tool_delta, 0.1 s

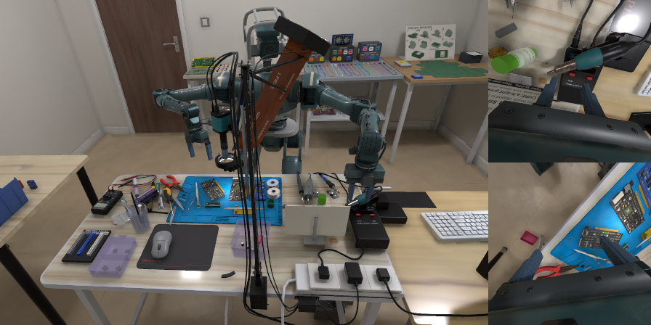R -237 665 1100, 10 98 -19, 78 -20 -60, 110. L 351 638 735, -1 100 -3, 100 1 -9, 46. Base. Camera 771, -3 54 84, 100 6 0

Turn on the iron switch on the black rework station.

L491505510500501500479 B500500500
